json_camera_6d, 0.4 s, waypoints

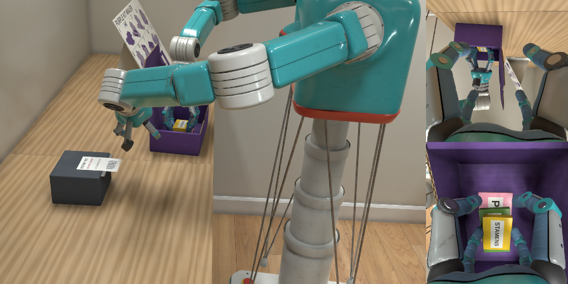R -92 -47 1391, -7 97 21, -64 -21 74, 60, tips 0 -36 123, 36 0 123, 0 37 124, -37 0 123. L -169 -55 1163, 8 21 97, -75 66 -9, 92, tips 0 53 123, 54 0 124, 0 -53 123, -53 0 123. Base. Camera 1433, 6 -89 -45
{"right": {"position": [-0.092, -0.047, 1.391], "rotation": [-0.764, 0.083, -0.639, -0.641, -0.207, 0.739], "gripper": 0.060, "thumb": [0.000, -0.036, 0.123], "index": [0.036, 0.000, 0.123], "middle": [0.000, 0.037, 0.124], "ring": [-0.037, 0.000, 0.123]}, "left": {"position": [-0.169, -0.055, 1.163], "rotation": [0.662, 0.720, -0.211, -0.746, 0.660, -0.087], "gripper": 0.092, "thumb": [0.000, 0.053, 0.123], "index": [0.054, 0.000, 0.124], "middle": [0.000, -0.053, 0.123], "ring": [-0.053, 0.000, 0.123]}, "base": [0.000, 0.000, 0.000]}

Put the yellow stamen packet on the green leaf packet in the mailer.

{"right": {"position": [-0.092, -0.046, 1.390], "rotation": [-0.765, 0.083, -0.639, -0.640, -0.207, 0.740], "gripper": 0.075, "thumb": [0.000, -0.052, 0.123], "index": [0.052, 0.000, 0.123], "middle": [0.000, 0.039, 0.122], "ring": [-0.039, 0.000, 0.122]}, "left": {"position": [-0.169, -0.055, 1.163], "rotation": [0.662, 0.720, -0.210, -0.746, 0.660, -0.087], "gripper": 0.092, "thumb": [0.000, 0.053, 0.123], "index": [0.053, 0.000, 0.124], "middle": [0.000, -0.054, 0.124], "ring": [-0.053, 0.000, 0.123]}, "base": [0.000, 0.000, 0.000]}
